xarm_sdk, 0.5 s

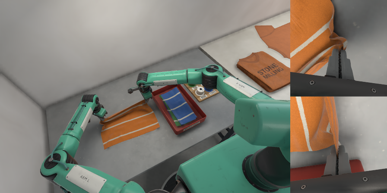R 680 44 61, -1 0 -100, 100 1 -1, 2. L 685 361 63, -1 -1 -100, 78 63 -1, 2. Base. Camera 87 242 957, 56 -18 -80, -42 -90 -9
right.set_servo_cartesian([679.9, 43.8, 61.0, -179.5, 0.2, 90.6])
right.set_gripper_position(15)
left.set_servo_cartesian([685.1, 361.3, 62.6, -179.4, 0.1, 129.0])
left.set_gripper_position(19)
base.move(0.0, 0.0, 0.0)

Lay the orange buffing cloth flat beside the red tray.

right.set_servo_cartesian([713.9, 44.7, 25.1, -180.1, 0.3, 90.7])
right.set_gripper_position(3)
left.set_servo_cartesian([717.5, 361.1, 26.4, -180.3, 0.3, 135.9])
left.set_gripper_position(0)
